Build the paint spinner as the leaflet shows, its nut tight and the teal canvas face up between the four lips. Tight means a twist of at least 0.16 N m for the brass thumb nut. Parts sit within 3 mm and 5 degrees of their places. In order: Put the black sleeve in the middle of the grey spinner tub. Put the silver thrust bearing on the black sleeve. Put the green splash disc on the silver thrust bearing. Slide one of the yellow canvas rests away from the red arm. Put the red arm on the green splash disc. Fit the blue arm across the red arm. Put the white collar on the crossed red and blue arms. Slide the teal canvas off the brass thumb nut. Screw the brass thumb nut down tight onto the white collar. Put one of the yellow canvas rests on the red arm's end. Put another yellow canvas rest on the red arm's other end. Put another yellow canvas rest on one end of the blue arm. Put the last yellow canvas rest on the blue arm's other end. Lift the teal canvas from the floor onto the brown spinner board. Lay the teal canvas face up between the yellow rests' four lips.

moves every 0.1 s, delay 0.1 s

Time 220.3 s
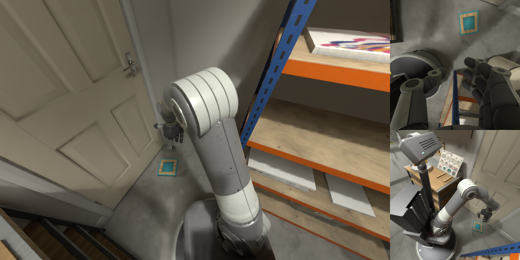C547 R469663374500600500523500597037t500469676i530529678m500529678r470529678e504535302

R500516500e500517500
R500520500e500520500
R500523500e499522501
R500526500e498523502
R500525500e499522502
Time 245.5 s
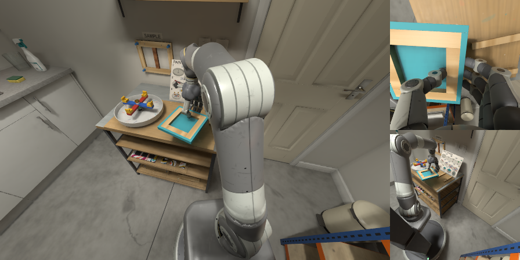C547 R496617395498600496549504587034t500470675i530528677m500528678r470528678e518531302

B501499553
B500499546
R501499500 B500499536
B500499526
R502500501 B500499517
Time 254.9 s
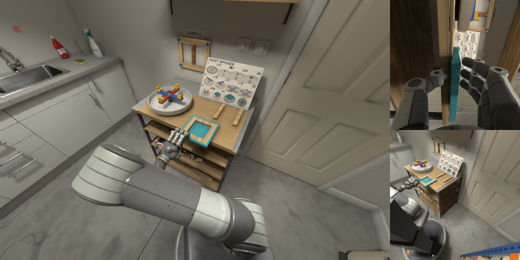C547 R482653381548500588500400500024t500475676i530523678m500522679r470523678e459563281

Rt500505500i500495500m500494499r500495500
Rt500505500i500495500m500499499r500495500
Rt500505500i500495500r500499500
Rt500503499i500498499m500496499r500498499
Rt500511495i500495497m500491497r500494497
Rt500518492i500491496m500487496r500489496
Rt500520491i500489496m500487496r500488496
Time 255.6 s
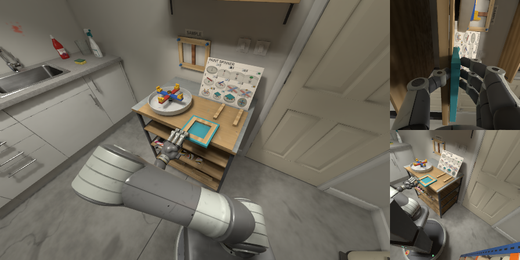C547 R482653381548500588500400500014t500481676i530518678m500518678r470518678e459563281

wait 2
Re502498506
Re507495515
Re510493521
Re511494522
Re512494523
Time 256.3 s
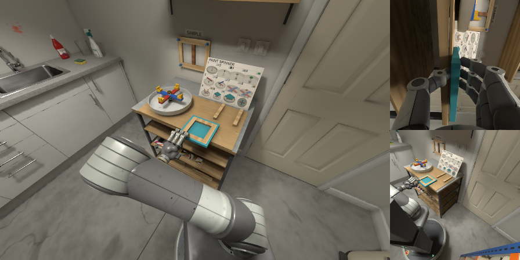C547 R482654381548500588500400500013t500481675i530518678m500518678r470518678e461562286

Re512495523
Re512496522
Re512497522
Re512498521
Re512499521
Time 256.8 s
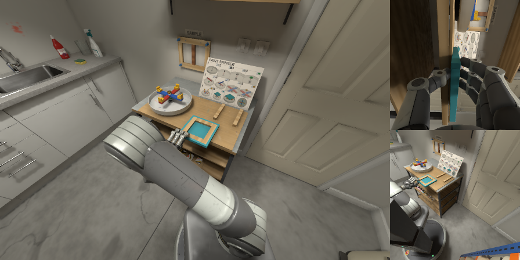C547 R482654381548500588500400500013t500481675i530518678m500518678r470518678e468559299

Re512500521
Re513500520
Re513501520
Re512501518
R501497500499500501500
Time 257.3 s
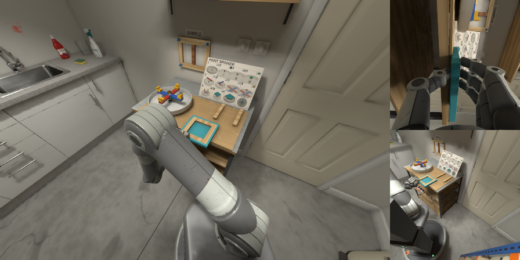C547 R482653381548500588500400500013t500481675i530518678m500517678r470518678e474559310

R501493500499500503500
R501488500498500505500
R502484501497500506500
R503479501497500508500
R503476501496500509500
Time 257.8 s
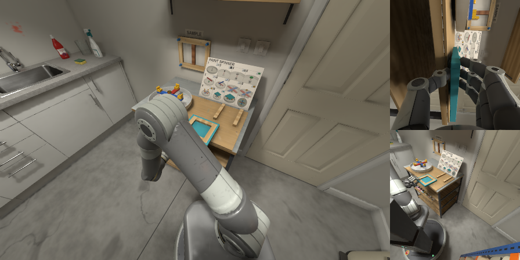C547 R482649381548506588506400503013t500481675i530517677m500517678r470518678e482552311

R505472502495500511500
R507469503495500513500
R510465504494500514500
R513462506493500515500
R516462507493500516500
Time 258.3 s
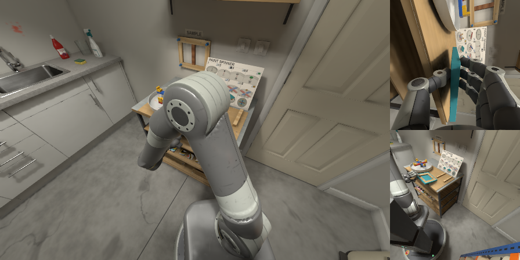C547 R486633383544524586528405512013t500481675i530518678m500517678r470518678e505534301

R517463507493500516500
R519465508493500516500
R521467509493500516500
R523468510493500516500
R523469510493500516500
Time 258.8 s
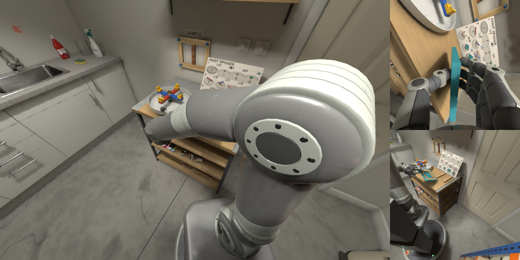C547 R495614387533548581555420524013t500481675i530518678m500517678r470518678e529522275

R524469511493500516500
R526470513493500515500
R527472514493500515500
R526473514493500516500
R526475514493500516500
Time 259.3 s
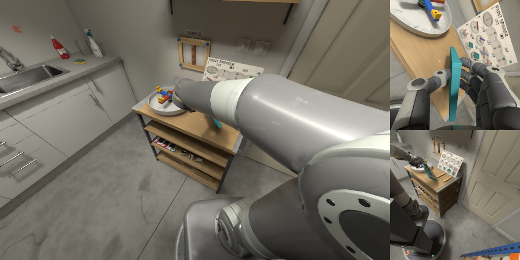C547 R509598394516566573576444533013t500481675i530518678m500518679r470518678e539522258

R525476515493500516500
R524478516493500515500
R523481516493499515500
R521483516493499516500
R520484516493500516500
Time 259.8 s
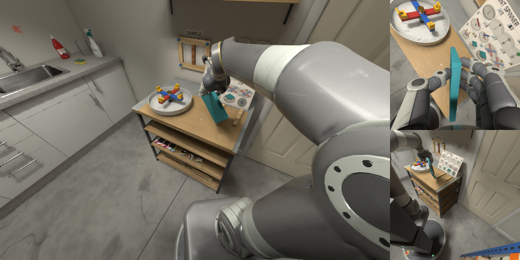C547 R522586402494577563589475539013t500481675i530518678m500518679r470518678e542522261

R517487516494500516500
R514489516494500516500
R511491516493500515500
R509494517493501515500
R506497516493502515500
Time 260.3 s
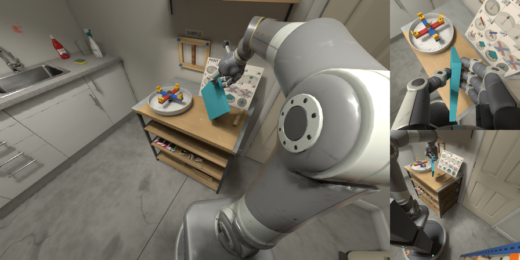C547 R531579411470580552591508540013t500481675i530518678m500518679r470518678e538522276

R504499515493502514500
R501501515494503514500
R500502516493504514500
R498503515493504514500
R496505515493504514500
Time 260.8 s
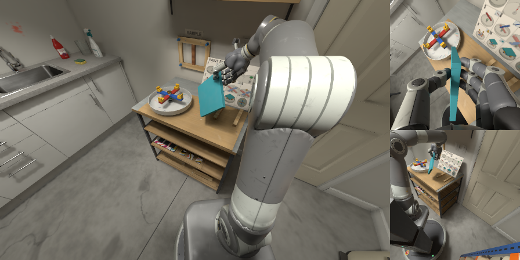C547 R532579419451576544587537532013t500481675i530518678m500518678r470518678e535526295

R494506515494505514500
R494507514494505513500
R494508514494505513500
R493508514494506514500
R493508514494506514500
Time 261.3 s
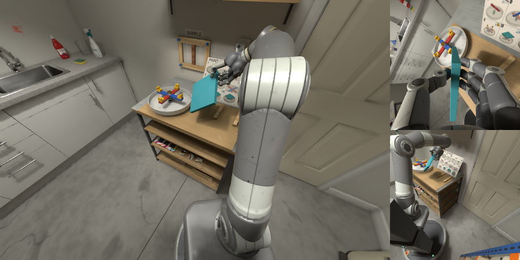C547 R528582428437567540577561519013t500481675i530518678m500518678r470518678e535531309

R492508513495506514500
R491509514495506514500
R491509513495506514500
R492509513496506514500
R492509513496505515500
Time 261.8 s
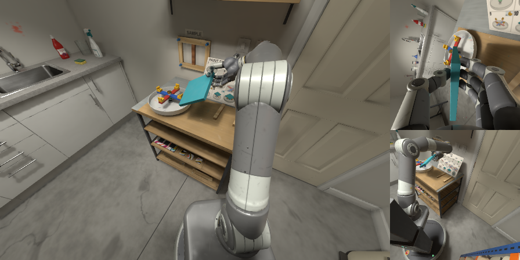C547 R523587436426553541559581503013t500481675i530517678m500518678r470518678e536536317

R491509514496505515500
R491510513497505515500
R491509511498504514500
R493507510498503513500
R494506508498503511500
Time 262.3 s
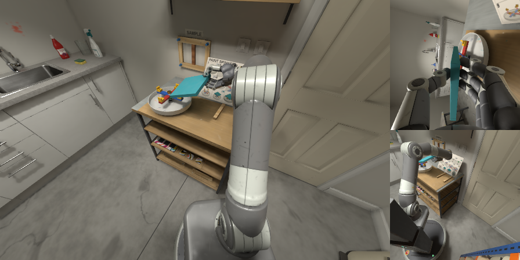C547 R518592443418535545536593493013t500481675i530517677m500517678r470518678e537541325

R495505507499502509500
R496504505499501507500
R498503504499501506500
R499500501e497502503
hold
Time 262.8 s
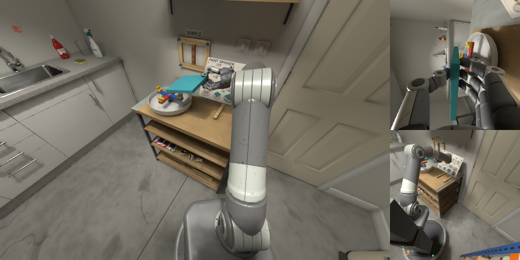C547 R516594447415523547521597489013t500481676i530517677m500517678r470518678e538545329

R499500500500500501500
hold
hold
hold
R496500502
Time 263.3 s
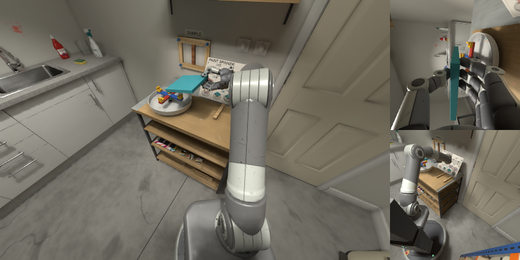C547 R515595447415523547520597489013t500481676i530517677m500517678r470518678e537545329

R490503506
R480508512
R472511517500500502500
R467513521
R465514523499500502500
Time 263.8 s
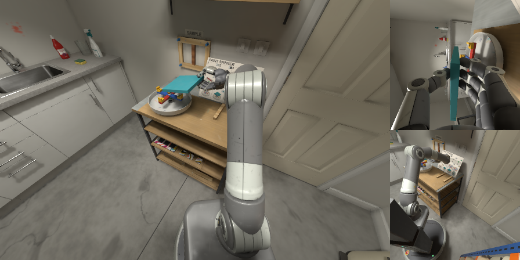C547 R507598452414522547519598489013t500481676i530517677m500517678r470518678e534548333

R464514524i500491497r500488495
R464514524500500502500
R465513522
R469512520
R477509515
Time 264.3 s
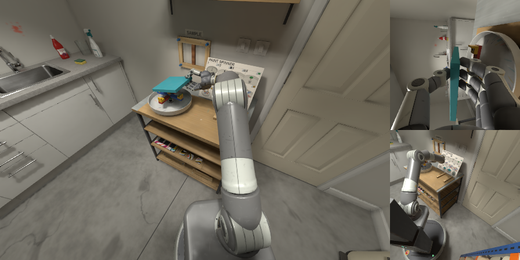C547 R488606465413521545518598489013t500481676i530517677m500517678r470518678e528559342

R485506509500500501500
R493502504
hold
hold
hold
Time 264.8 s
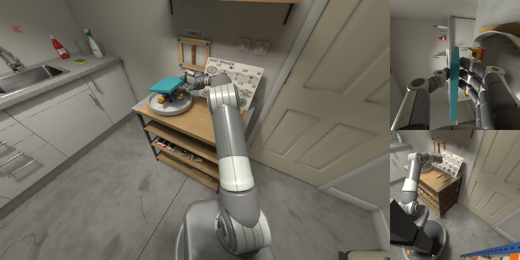C547 R480609470413521545517598489013t500481676i530517677m500517678r470518678e525564345

hold
R500504500499501501500
R499509501499501500500
R499513501
R500514500
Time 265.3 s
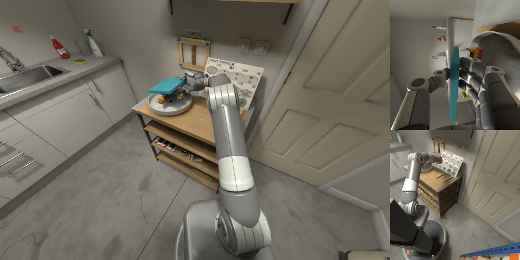C547 R480612470414522546518598488013t500481676i530517677m500517678r470518678e525564346

R501514499e497506503
R501514499
R501514499
R502514499
R502515499500500500500
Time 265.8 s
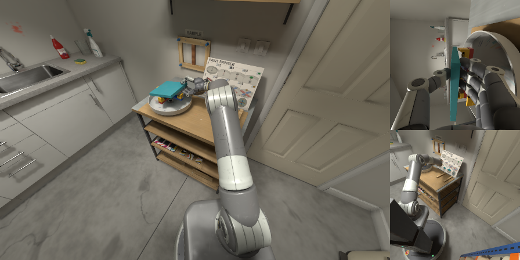C547 R480620470414521546518598488013t500481675i530517677m500517678r470518678e524567347

R501514499
R502511499
R502509499
R501508500500500499500
R501507500
